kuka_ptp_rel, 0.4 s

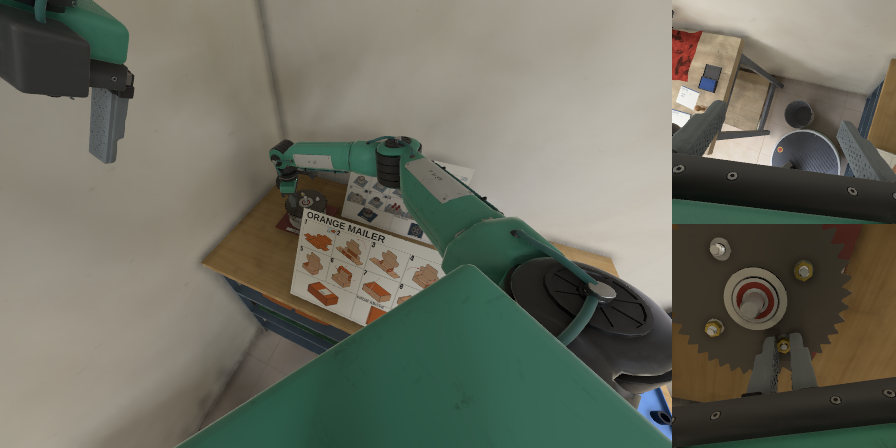R joints 79 23 -96 55 -93 76 152, 755 -214 115, 0 -1 -100, -87 49 0, 12. L joints 151 15 -105 106 133 -115 -66, 379 100 619, 10 59 -80, 64 -66 -40, 110. Torso joints 806. Base. Head -30 49. Camera 124 -40 714, 57 -33 -75, -50 -87 0

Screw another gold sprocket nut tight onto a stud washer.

R: PTP_REL {A1 0.01, A2 0.25, A3 -0.01, A4 0.60, A5 -0.15, A6 -0.09, A7 0.17}
R: GRIP(25.5)
L: PTP_REL {A1 0.06, A2 -0.02, A3 0.04, A4 0.05, A5 0.08, A6 0.01, A7 0.07}
